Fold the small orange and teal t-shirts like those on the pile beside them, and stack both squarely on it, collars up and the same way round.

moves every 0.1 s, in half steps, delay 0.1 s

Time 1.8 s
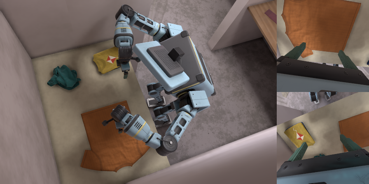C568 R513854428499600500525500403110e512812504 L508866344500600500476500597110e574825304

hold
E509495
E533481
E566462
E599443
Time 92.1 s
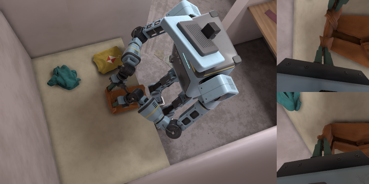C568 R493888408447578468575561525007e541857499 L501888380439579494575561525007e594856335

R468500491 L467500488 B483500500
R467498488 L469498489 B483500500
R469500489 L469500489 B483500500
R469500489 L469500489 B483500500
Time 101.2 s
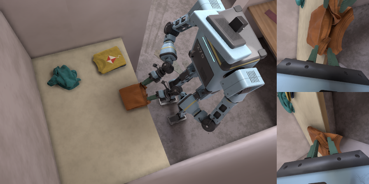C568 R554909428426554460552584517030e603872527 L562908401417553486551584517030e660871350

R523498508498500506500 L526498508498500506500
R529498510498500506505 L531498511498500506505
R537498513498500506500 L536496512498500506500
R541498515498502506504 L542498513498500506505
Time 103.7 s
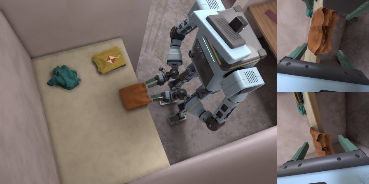C568 R560916430410530468528595510110e615878521 L569917404405529493528595509110e668874352

R486516493499506509500 L487518498499504509500
R492510497 L491512499498504506500
R498502499
hold
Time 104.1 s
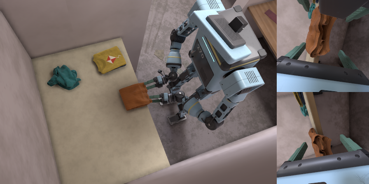C568 R558918429408526470525597509110e615878517 L567920404403524495524597508109e666874353

hold
R477500494 L478500490
R456500487 L454500479
R451500484 L446498476501498498500
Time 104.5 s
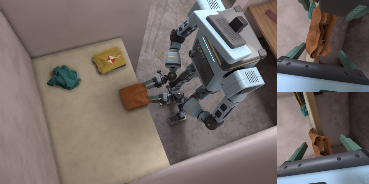C568 R554918427408526470524597509110e613878516 L562920402403524495524597508109e664874353

R459500485500502500500 L454500482
R466498490 L464500486
R474500492 L473502489
R483498493 L479500491
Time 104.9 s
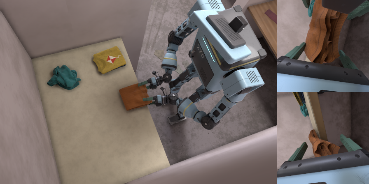C568 R546918425408526471524597509110e609877512 L554920399403525494524597509109e659873354

R491498496500500500494 L487498494500500500497
R496494499 L495492497
R500490500500500500489e491498506 L502488501500500500493
R505490503 L509488504e502496489
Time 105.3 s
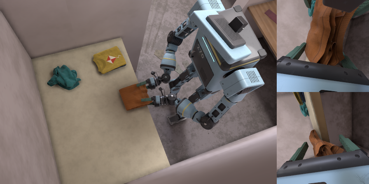C568 R545917424408526471524597509098e608877512 L552918398403525495524597509100e658873354

R511494505500500500490 L520488506500498500488
R516494506 L522484507
R516496506500500500484 L525490509500500500484
R514492504 L521488509
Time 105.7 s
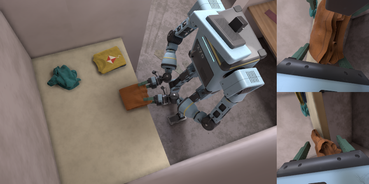C568 R547915425408526471524597509074e609877514 L557916399403525494524597509074e661872352

R514490504500500500482 L516488506500500500482
R512490503 L509486504
R508488503500500500486 L507486504500500500486
R503488502 L503488502
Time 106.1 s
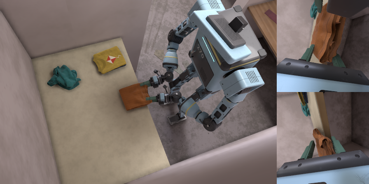C568 R550913426408526471524597509044e610877516 L559913401403525494524597509043e663872351

R500490500500500500492 L500492500500500500492
L498496499
hold
hold
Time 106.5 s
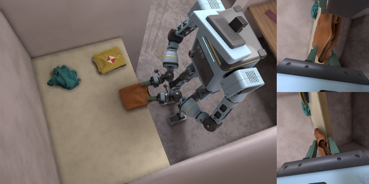C568 R550912426408526471525597509036e610877516 L559912401403525494524597509035e663872350

R498500499
hold
hold
R502504501500500500488 L500506500500500500488
R503508502500498500476 L502510501500500500476
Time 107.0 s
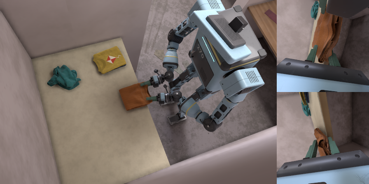C568 R550912426408526471524597509035e610877516 L559912400403525494524597509035e663872350

R503510502 L502510501
R502510501500500500493 L501510503500502500490
R503510499500500500494 L501510503500502500494
R503510499 L502510501500500500495
